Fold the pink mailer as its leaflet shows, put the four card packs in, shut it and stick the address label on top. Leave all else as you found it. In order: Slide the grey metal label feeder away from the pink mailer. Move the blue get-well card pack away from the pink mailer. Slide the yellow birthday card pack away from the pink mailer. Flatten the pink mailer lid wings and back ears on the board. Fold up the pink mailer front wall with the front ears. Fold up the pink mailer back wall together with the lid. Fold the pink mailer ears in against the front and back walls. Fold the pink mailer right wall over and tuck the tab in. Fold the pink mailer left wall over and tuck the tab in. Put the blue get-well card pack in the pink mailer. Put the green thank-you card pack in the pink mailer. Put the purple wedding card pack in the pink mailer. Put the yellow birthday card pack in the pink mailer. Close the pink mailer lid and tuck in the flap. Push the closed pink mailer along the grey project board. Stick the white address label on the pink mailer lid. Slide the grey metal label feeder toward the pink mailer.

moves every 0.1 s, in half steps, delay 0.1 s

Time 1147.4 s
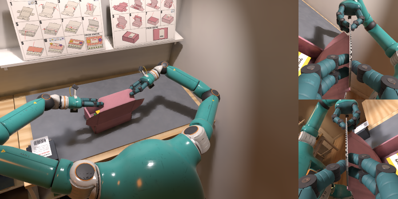C544 R501694461432525431457562566000t500491645i512506647m488505645e605694467 L466694439590525535543438434000t500510645i512495646m488496645e388667349

R498524505462512489500 L495518503475488470500i500516490m500510495e496516497
R498524505464514488500 L496518502476486472500
R499524503464514488500m500490495 L496516502474486473500
R499524503463516487500 L496516502474486473500
R499524503464516484500 L496518502474486473500i500518490m500509497
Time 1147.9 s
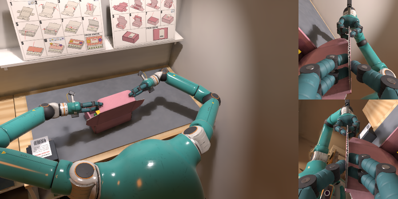C544 R501698462426509433471585544000t500490645i512506647m488503645e608699465 L465698440591510541529415456000t500510644i512494646m488496644e387672349

R499524503466516483500e523500487 L496518502474484473500
R499524503466514483500i500482490m500492497e519498489 L496518502471486476500
R499526503465512481500e517500490 L496518502469488477500i500519489
R499526503466512480500e517500490 L496520502469488477500
R499524503472512482500t500518491i500486493m500494498e513494494 L496516502473490480500t500485492i500515492m500506497
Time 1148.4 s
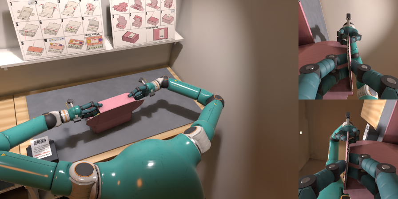C544 R500702463420501440489598516000t500490645i512506647m488503644e612700463 L465702441587501550511402484000t500510644i512494646m488497645e386676347

R498508505493504494500t500506498i500495498m500499500e504498498 L495502504494498496500t500495498i500506498m500502500
R495494509517498508500t500499500i500501500m500501500 L494486505517504512500t500501500i500499500m500499500
R495484509529494515500t500498500i500502500m500503500 L493476508527506520500t500502500i500498500m500497500
R495480504532492516500t500501499i500500499m500500499 L496474506527508520500t500500499i500500499m500500499
R495478504533490518500t500502499i500501500m500502500 L497474504528510522500t500500499i500499500m500499500
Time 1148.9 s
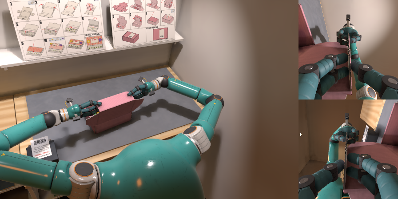C544 R500701465420502440487597521002t500486646i512507647m488504644e612700463 L463700442587502549514403479002t500512645i512492647m488495645e386675347

R495478504532488516500t500499499i500504500m500504500 L497476504528512522500t500503500i500496500m500497500
R495478504533488513500t500491499i500513500m500515501 L497478504526514523500t500511500i500488500m500486500
R502478508533488513500t500495499i500507500m500508501 L494478501524512524500t500506501i500494500m500490500e506476508
R525480526527490510500t500488500i500512500m500514502e492482506 L467480487519510522500t500512501i500488500m500484501
R550484545518494505500t500496500i500506500m500507501e506478499 L440482471514506516500t500504501i500494500m500493501
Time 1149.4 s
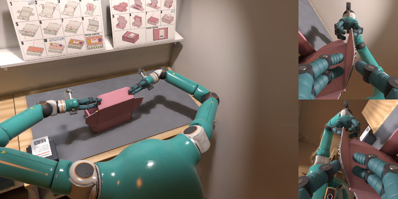C544 R500695466426510433470584546017t500480645i512515647m488514645e606699466 L462694442591510541530416454018t500520645i512484646m488484646e387671349

R567490559502500499500t500491500i500512500m500513501e520484491 L419492463501500502500t500510500i500488500m500490500
R572500559485508492500t500495500e527490487 L417502460486492489500t500506500m500494500
R557506542471518481500e543482478 L439504465469482481500
R537506518463528469500 L469506472457472478500
R525504501462534462500 L490504478450468479500
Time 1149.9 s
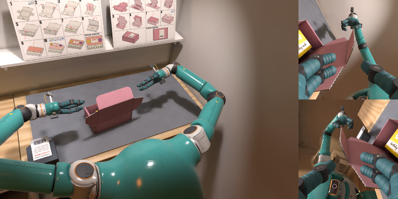C544 R515694479422511438482590539039t500471645i512527647m488527647e612694463 L443693433588511547529410467039t500529645i512472646m488473646e387669335

R518502496463534460500 L498502481448466483500m500499500
R514502493463534460500 L501502484448466484500
R511500490466534461500 L503500488449466486500
R510500489468534460500 L506500489449466486500
R510498489469534462500 L507498488449466486500
